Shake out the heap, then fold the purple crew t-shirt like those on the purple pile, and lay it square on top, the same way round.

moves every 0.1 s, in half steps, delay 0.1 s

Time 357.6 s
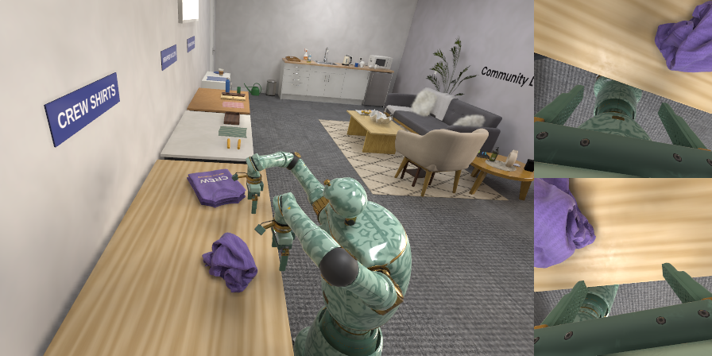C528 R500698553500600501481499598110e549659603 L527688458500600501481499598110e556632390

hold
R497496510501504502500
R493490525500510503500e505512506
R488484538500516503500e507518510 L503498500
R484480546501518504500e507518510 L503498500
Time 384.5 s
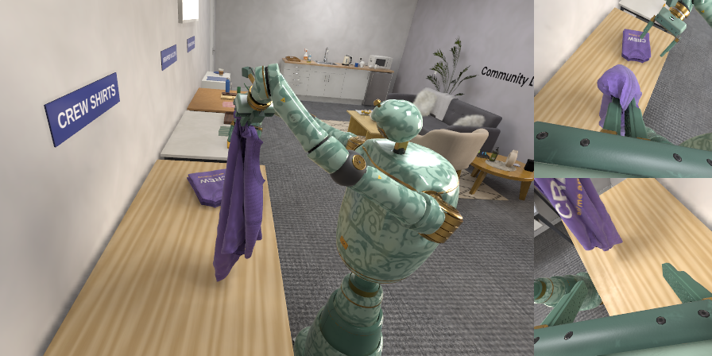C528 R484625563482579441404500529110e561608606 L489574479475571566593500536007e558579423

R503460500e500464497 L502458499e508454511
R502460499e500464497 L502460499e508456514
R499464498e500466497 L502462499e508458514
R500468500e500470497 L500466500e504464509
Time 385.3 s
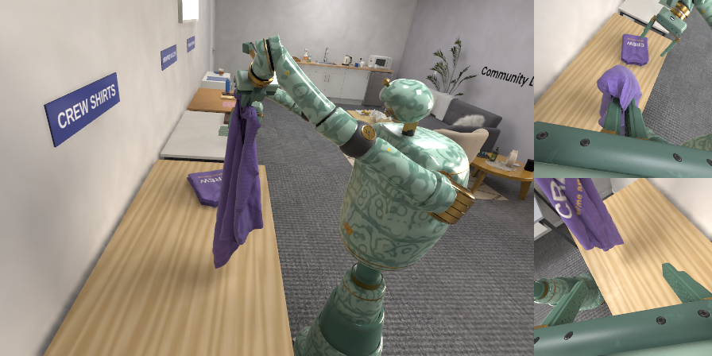C528 R484610563482579441404500530110e560593605 L489559479475571566593500536007e561561428

R502468499e500470497 L502468499e501466502
R500474500e502474499 L500474500e498476497
R500480500e500480500 L499480498e494486495
R502488499 L500486497e492492496
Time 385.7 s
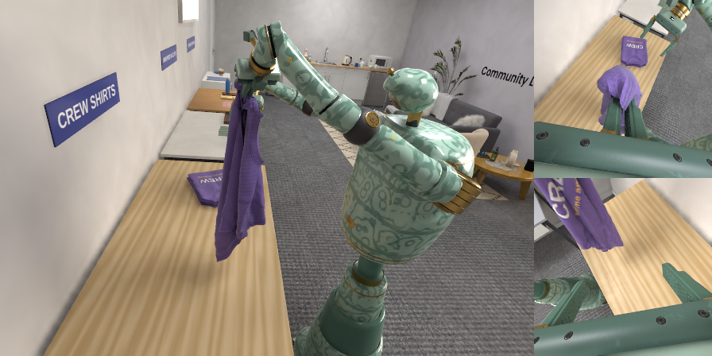C528 R484603563482579441404500529110e560587604 L489553479475571566593500536007e561554429

R502494499 Le496498498
hold
hold
hold
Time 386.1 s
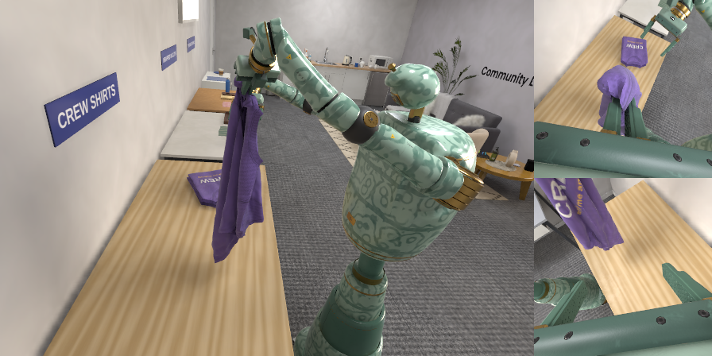C528 R484602563482579441404500530110e560586604 L488552479475571566593500536007e561553428

L503496500
hold
hold
hold
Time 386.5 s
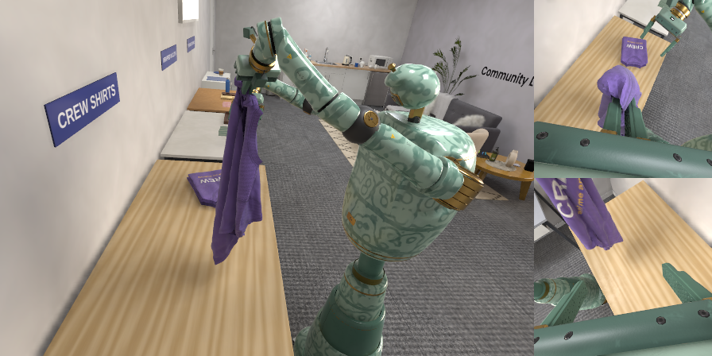C528 R484602563482579441404500530110e560586604 L489551479475571566593500536007e561553428

hold
hold
hold
hold
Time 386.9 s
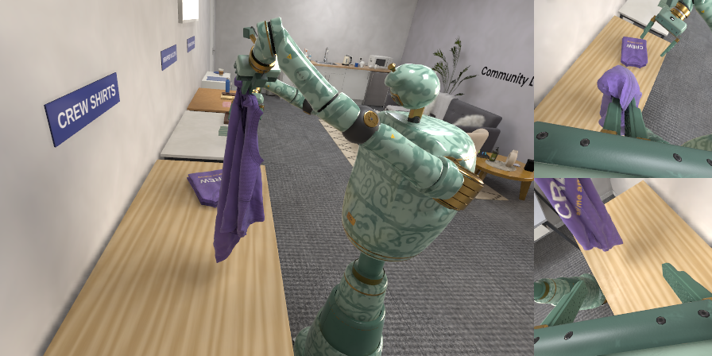C528 R484602563482579441404500530110e560586604 L489551479475571566593500536007e561553428

hold
hold
hold
hold
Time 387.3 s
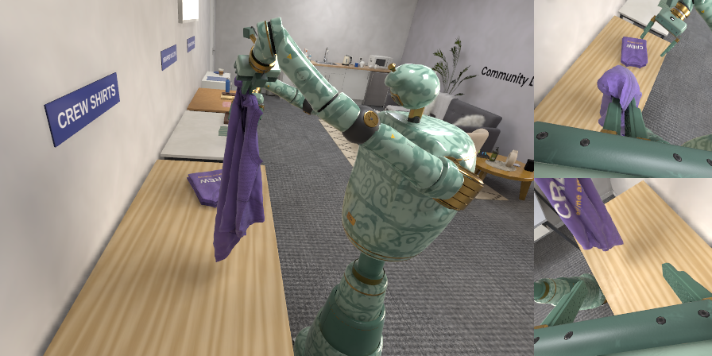C528 R484602563482579441404500530110e560586604 L489551479475571566593500536007e561553428

hold
hold
hold
hold
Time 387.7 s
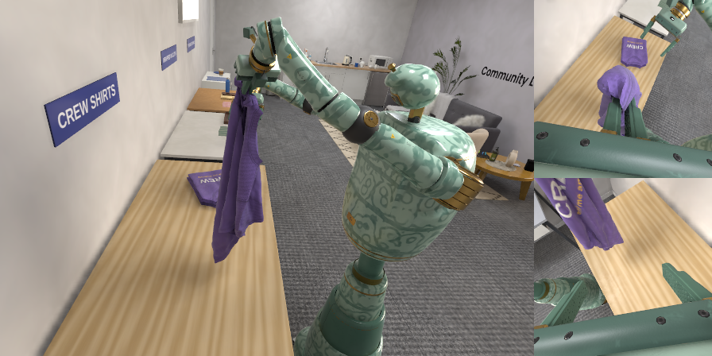C528 R484602563482579441404500530110e560586604 L489551479475571566593500536007e561553428

hold
hold
hold
hold
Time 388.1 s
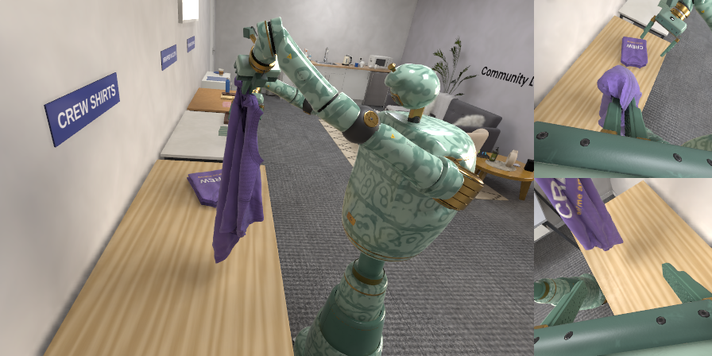C528 R484602563482579441404500530110e560586604 L489551479475571566593500536007e561553428

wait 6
R506504495498502501500 L500500497500492500500
R512508489 L499502496500484500500
R517512486497504500500 L498504494502478499500
R518512484496504501500 L499504491502474499500
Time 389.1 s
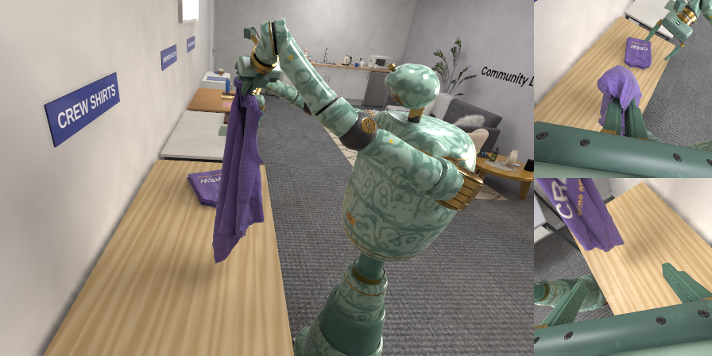C528 R486603561481578441405500531110e562586605 L488551478470571564590500543007e559556425

R520516483496504501500 L499506491501470502500
R520516480496504501500 L499506491501468502500
R522518479496504501500 L500506490500466500500
R524520478494506502500 L499506488500464500500
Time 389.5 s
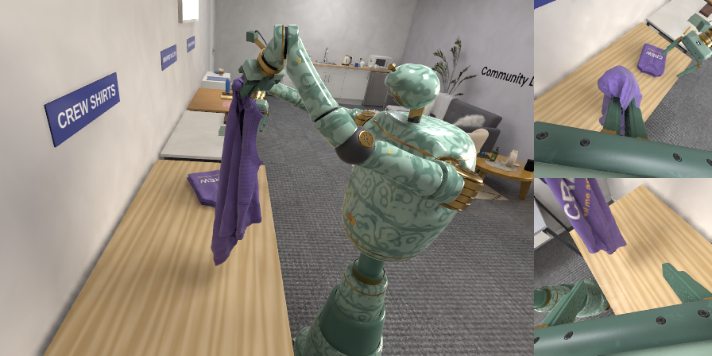C528 R489607557478576439406500534110e566588609 L487553476456571556579500562007e557562418

R525520477494506502500 L499506488500464500500
R525520477494504502500 L498506487500464500500
R524520478496504501500 L499504488501464502500
R522518479496504501500 L499506486501464502500
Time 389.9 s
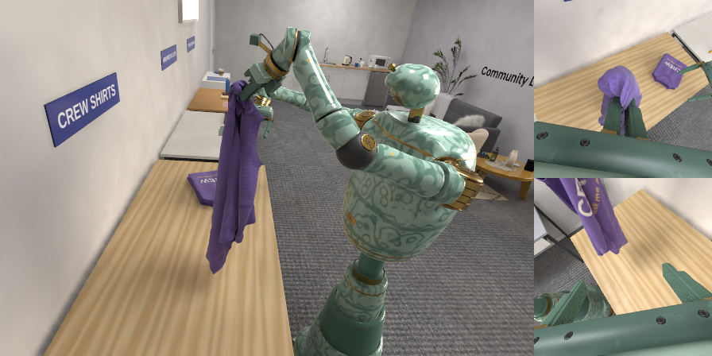C528 R494611552475573437407500537110e572589612 L487554474443571542560500580007e557564414

R520516483497504502500 L501504487500468500500
R518514484497504502500 L500502490500472500500
R517512486496504501500 L501502492500476500500
R515512487 L501502492500478500500
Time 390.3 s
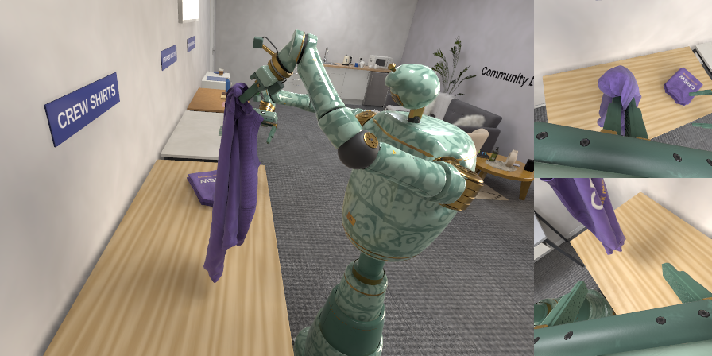C528 R498615548472571436409500540110e577589614 L487556472435571528540500592007e557563413

R511510485498502501500 L501502492500480500500
R512508482498502501500 L501502492501482502500
R514508478497502502500 L501502492501480502500
R514508475496504501497 L500502490500476500500
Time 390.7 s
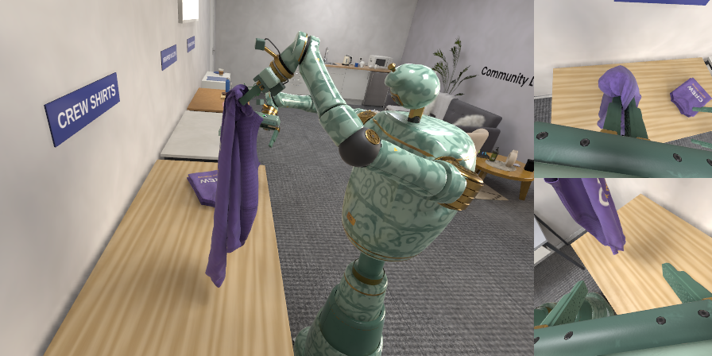C528 R500617545470570435409500542110e579589615 L486557470432570519526499596007e558561413

R517510473496504501500 L502502489500472500500
R518512470497504502500 L502502489500468500500
R518514467497504502500 L503504488498466501500
R521514465496504501497 L502504486498464501500
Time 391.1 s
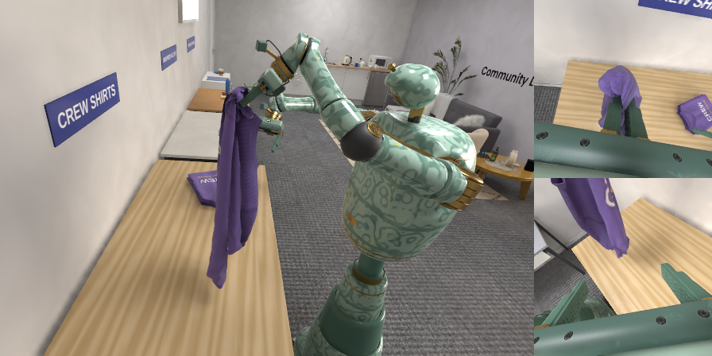C528 R503620539467568434411500545107e580589616 L486557468430571504505500600007e559559415

R523514464496504501500 L502504486501464502500
R520512463497504502500 L505502486501464502500
R520514463497504502500 L505504486500462500500
R521514465494504502497 L505504486500464500500
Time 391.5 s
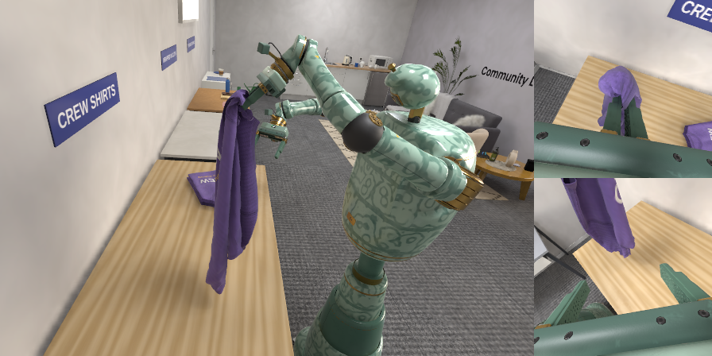C528 R507623531464566434412500548104e581590616 L487559465431571485479499598007e560555419

R520514466494504502500 L505504489498466501500
R519512469497504502500 L506502488498468501500
R518510470498504501500 L505502489500470500500
R517510473497504500500 L505502489501474502500
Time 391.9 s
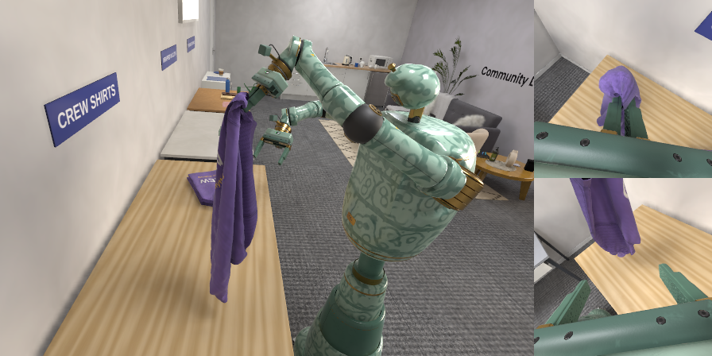C528 R511626524461563433414500550101e580591615 L488560463437571469456500590007e561552426

R514510478496502501500 L504502492501478502500
R512508482498502501497 L505500494500480500500
R508504487498500501497 L503500498
R502500496500500500500 L502500499498496501500
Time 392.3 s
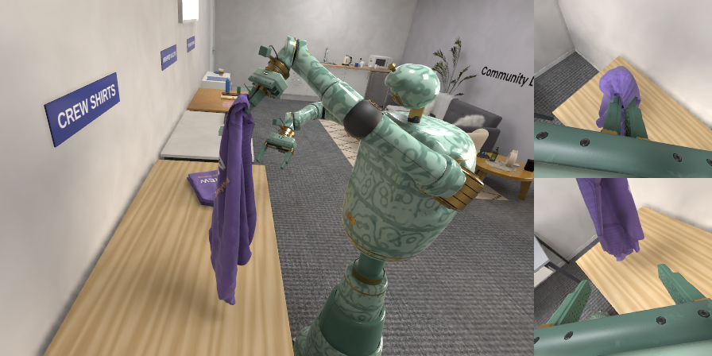C528 R513628519459562433415500552098e579592615 L488561461443571459442500582007e562550431

hold
hold
hold
hold
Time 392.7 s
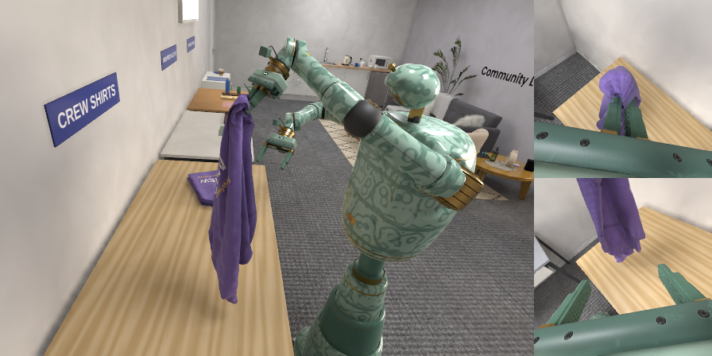C528 R513628519459562433415500552098e578592615 L488561461442571459442500581007e563550432

hold
hold
hold
hold
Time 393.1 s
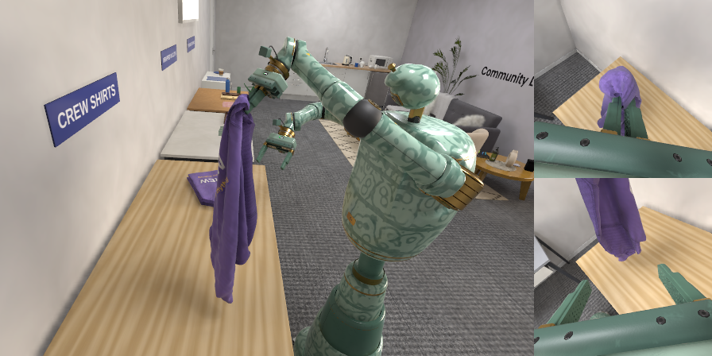C528 R513628519459562433415500552098e578592615 L488561461442571459442500581007e563550432

hold
hold
hold
hold
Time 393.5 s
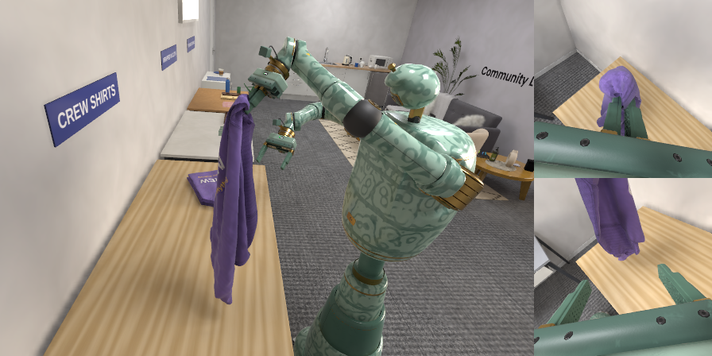C528 R513628519459562433415500552098e578592615 L488561461442571459442500581007e563550432

hold
hold
hold
hold
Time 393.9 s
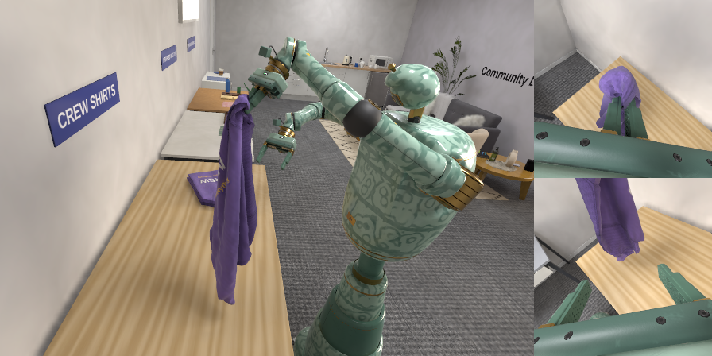C528 R513628519459562433415500552098e578592615 L488561461442571459442500581007e563550432

hold
hold
hold
hold
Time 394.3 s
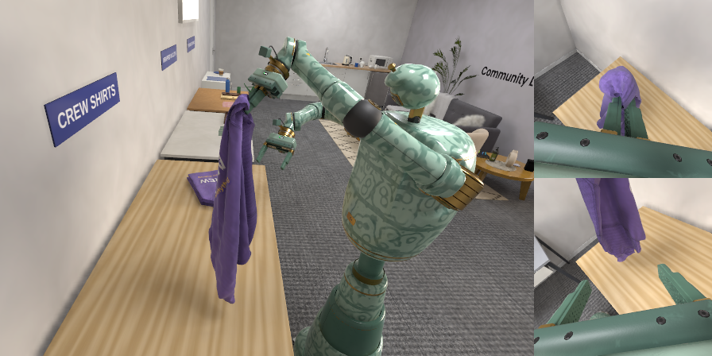C528 R513628519459562433415500552098e578592615 L488561461442571459442500581007e563550432

hold
hold
hold
hold
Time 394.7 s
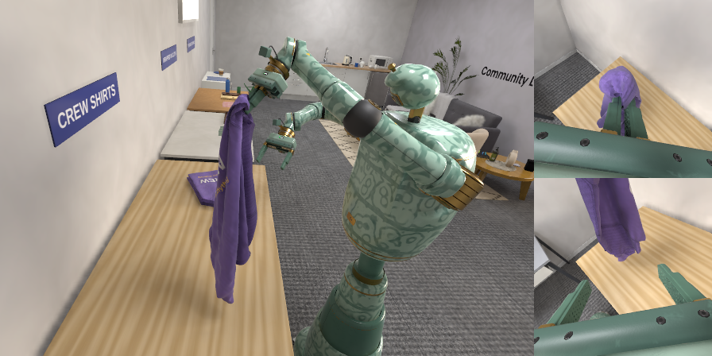C528 R513628519459562433415500552098e578592615 L488561461442571459442500581007e563550432

hold
hold
hold
R499506481495498504495
R495514459492496506487
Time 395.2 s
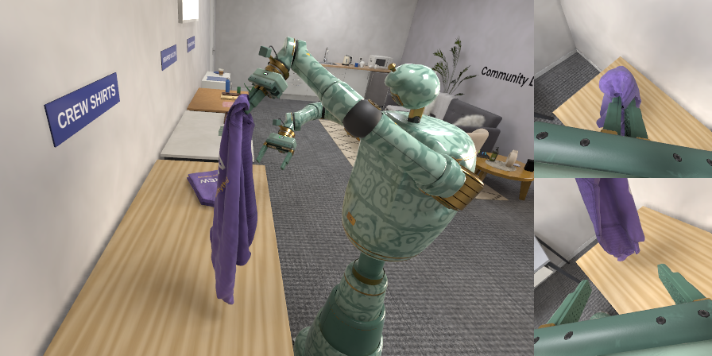C528 R513628519459561432415500552098e578592615 L488561461442571459442500581007e563550432

R492520441487494507500
R489524434486494508490
R489526427484492509500
R489526424483492510491
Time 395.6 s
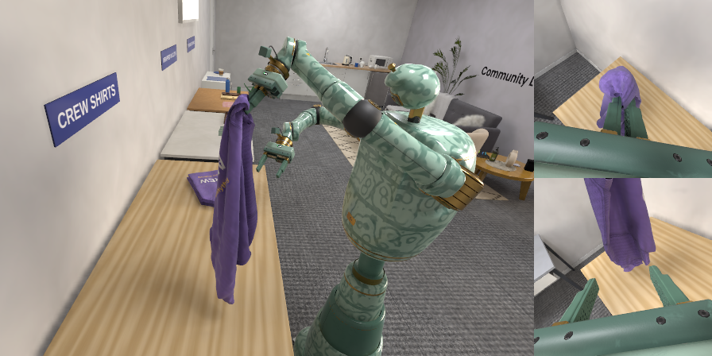C528 R511633506459553425412500548075e571598610 L488561461442571459442500581007e563550432

R491526425483492507500
R490524428484492509494
R491522440486494508500
R493516453489496505500
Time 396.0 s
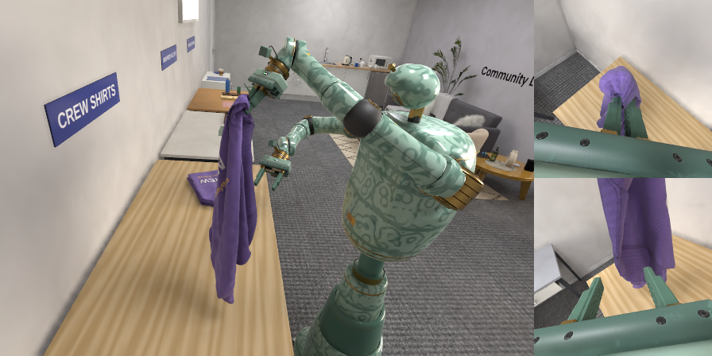C528 R508638491461541417409500542060e562610602 L488561461442571459442500581007e563550432

R496508474
hold
R500500500498500501500
hold
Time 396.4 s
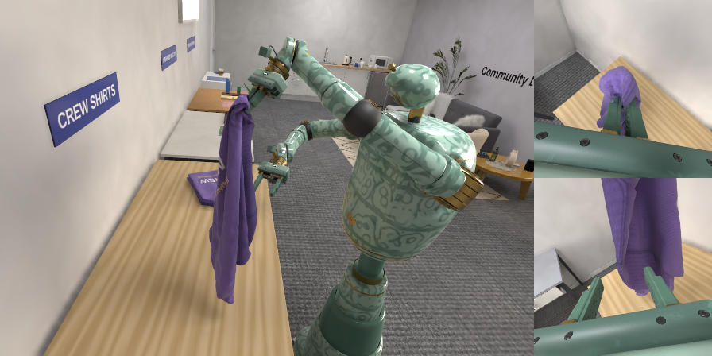C528 R507640486462538416409500541060e560615597 L488561461442571459442500581007e562550432

hold
R503498500
R502500499
R497504490
R492508479
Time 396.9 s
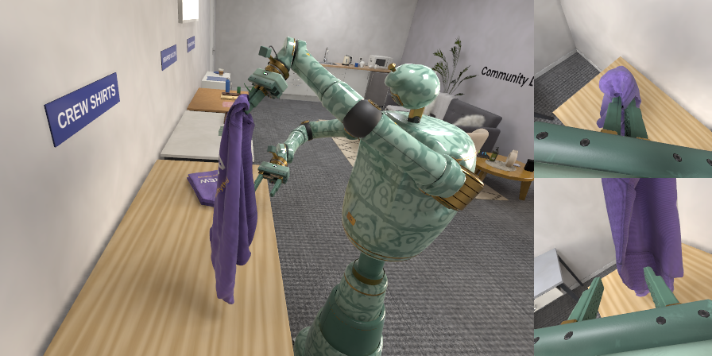C528 R507641486462537415409500541060e560615597 L488561461442571459442500581007e563550432

R489510468
R486512463503500500497
R485514459
R483516456
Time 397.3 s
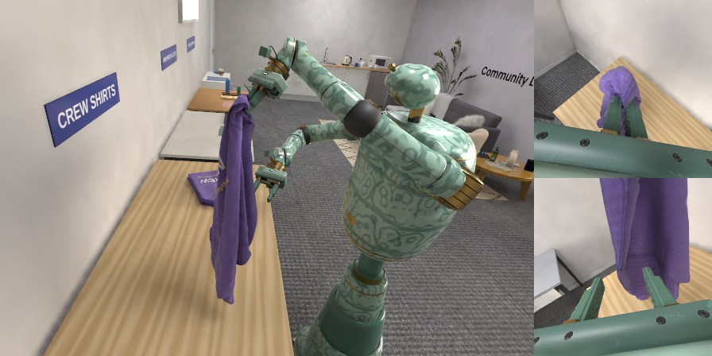C528 R504643479462538416409500541057e556619592 L488561461442571459442500581007e563550432

R484516457
R485514462
R487512468
R490510473500500500497
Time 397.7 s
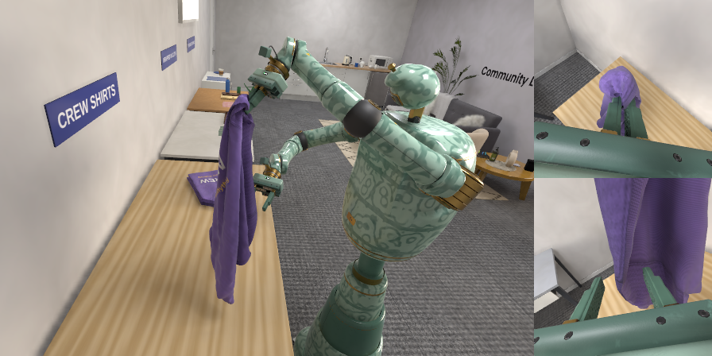C528 R501647470462538416409500541057e552624583 L488561461442571459442500581007e562550432

R495504486500500500497
R499500496
hold
R503498500500502500460
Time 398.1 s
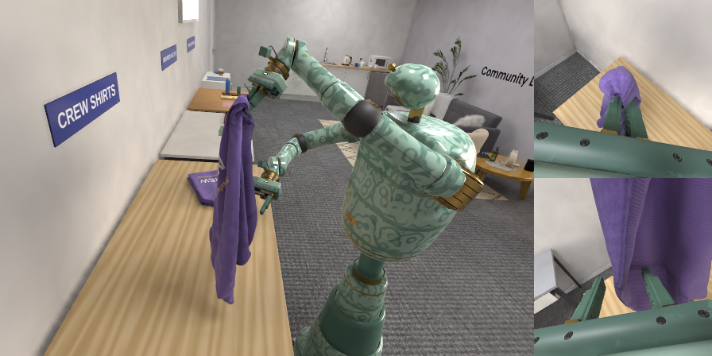C528 R500648468462538416409500541054e550625579 L488561461442571459442500581007e563550432

R503498500500502500460
R502500499500500500475
R500500500
hold
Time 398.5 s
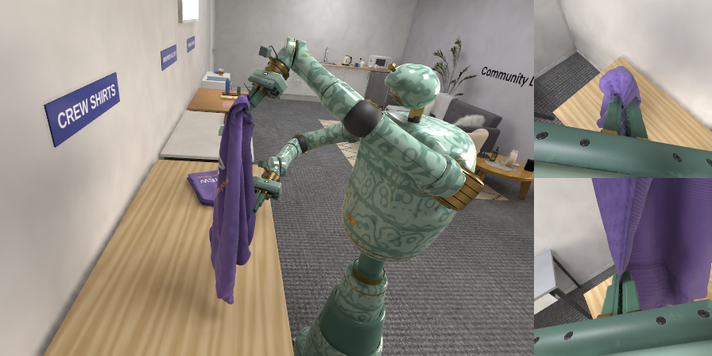C528 R500648468462538416409500541002e551626579 L488561461442571459442500581007e563550432

hold
hold
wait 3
R511480512503500498500 L497500482500502500500
R520460525508502497500 L494500465500504500500
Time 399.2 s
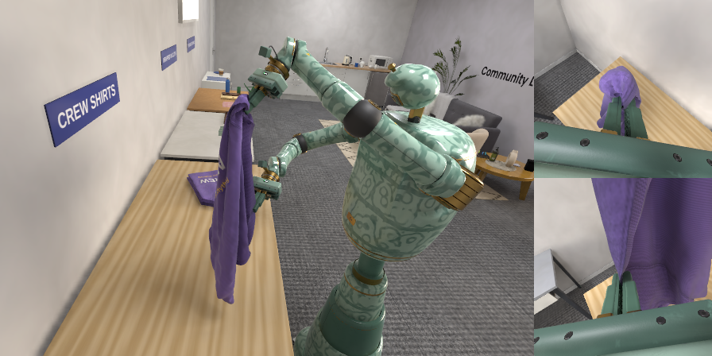C528 R500648468462538416409500541002e551625579 L488561461442571459442500581007e563550432

R527452530509502496500 L492500454500506500500
R528452529509502496500 L492500454e493514453
R527452530509500496500 L493502456500504500500
R524452530509500496500 L491502457498506501500
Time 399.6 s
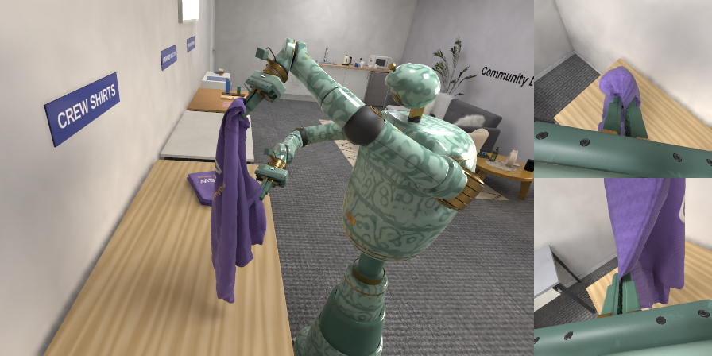C528 R505637474461545419410500543002e551620585 L486562451441571461445500583007e561552423

R524454530509502496500 L491502457498506501500
R524452530509502496500 L491500457498504501500
R525452531508502494500 L491500457500504500500
R525452531508502494500 L491502457501506502500
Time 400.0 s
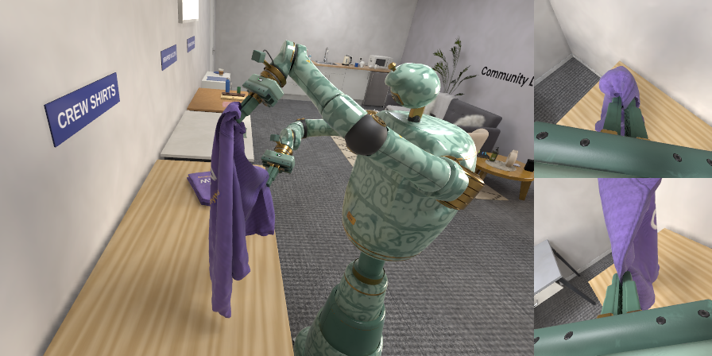C528 R510627481462551423410500544002e551611591 L483562442439570463448500586007e560554414

R525454531509502496500 L493502456501506502500
R524452527511500495500 L493502456498504501500
R522446514511500495500 L494504460498504501500
R520438500511502495500 L497504465498506501500
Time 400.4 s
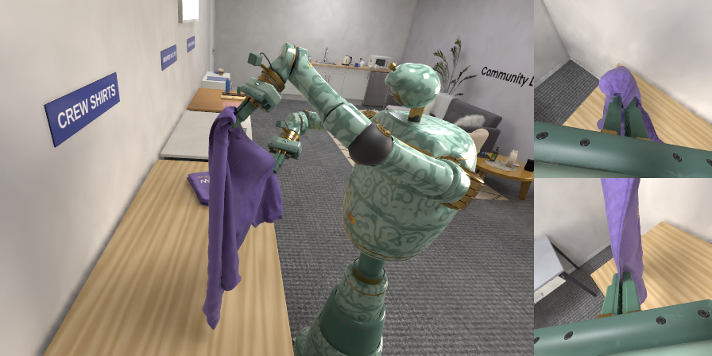C528 R515617487463557427411500546002e552602595 L481563433437570466452500588007e561557406

R518436494511502495500 L497504465498506501500
R520434493511502495500 L499506464
R520434493511502495500 L500506466501504502500
R518432494511502495500 L498504467500506503500
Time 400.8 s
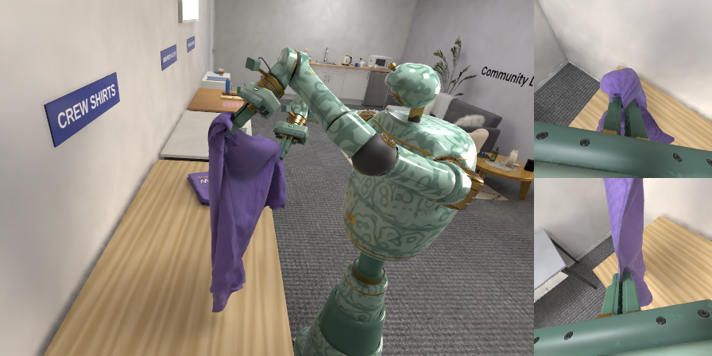C528 R519603486464564432412500547002e547592591 L480564426435569468455500589007e562560399

R518434494511502495500 L497506465498506501500
R517434493511504495500 L497508465498506501500
R517434493509504496500 L498506467
R518434494509502496500 L498504467501504502500
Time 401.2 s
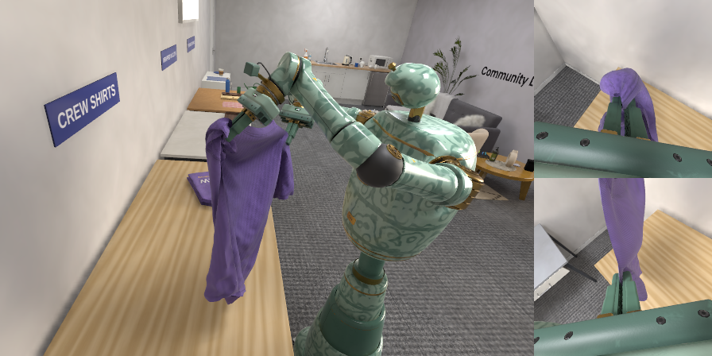C528 R522589484465571438413500549002e543579585 L480566419433568470459500591007e563563393

R519434496511502495500 L499504464501506502500
R518434494511502495500 L498506467498506501500
R520432493509502496500 L499506464498506501500
R518436494509504496500 L498506467
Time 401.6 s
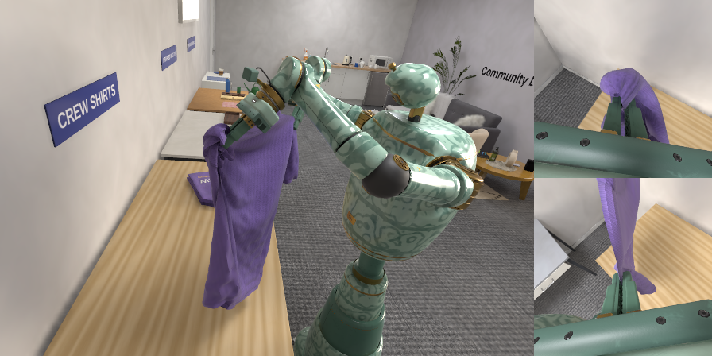C528 R526575483467576444414500551002e543565579 L479567411431568473463500593007e565566387

R512460496 L499502478498502501500
R504484499
hold
L500498503500500500500
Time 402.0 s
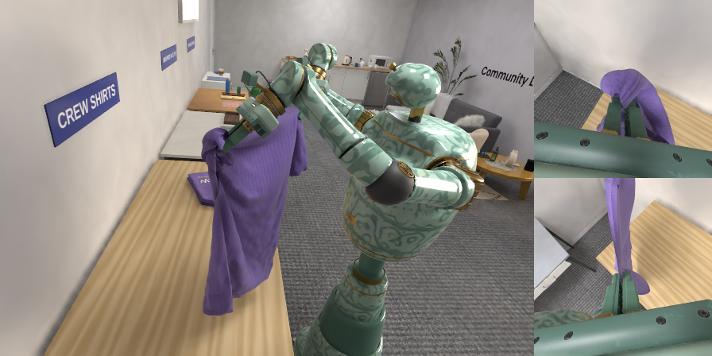C528 R528568482468579447415500552002e544557575 L479568407431567474465500594007e566568384

hold
hold
hold
hold
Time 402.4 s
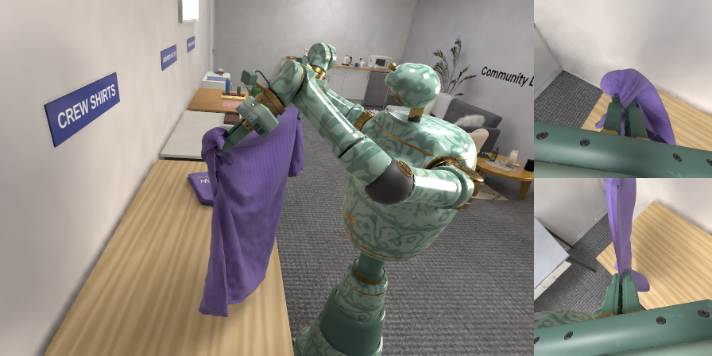C528 R527568482468578447415500552002e544557575 L478568408431567474465500594007e566568384

hold
hold
hold
L502500499
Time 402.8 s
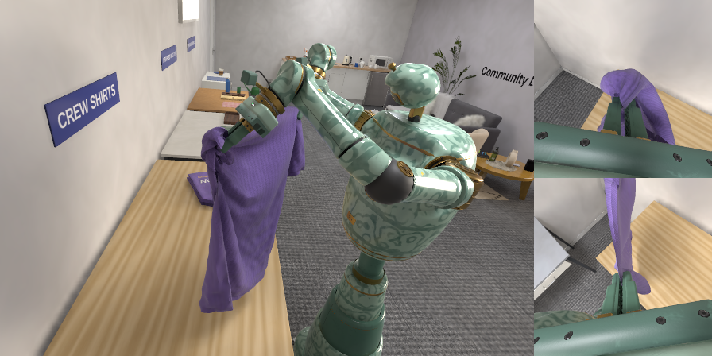C528 R527568482468578447415500552002e544557575 L478568408431567474465500594007e566568384

hold
hold
hold
hold
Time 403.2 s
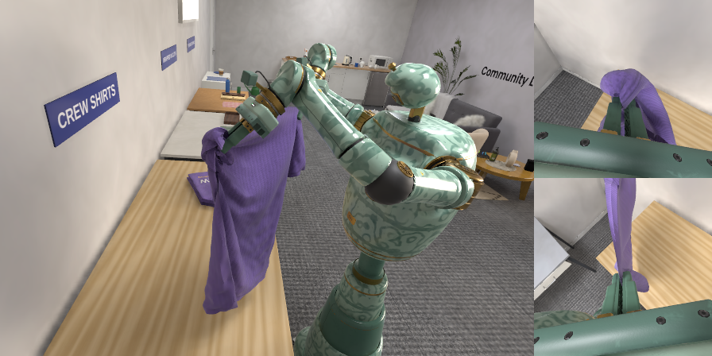C528 R527568482468578447415500552002e544557575 L478568408431567474465500594007e566568384

hold
hold
hold
hold
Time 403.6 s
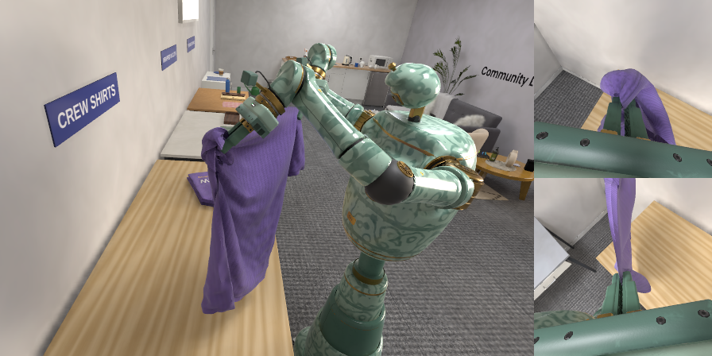C528 R527568482468578447415500552002e544557575 L478568408431567474465500594007e566568384

hold
hold
hold
hold
hold
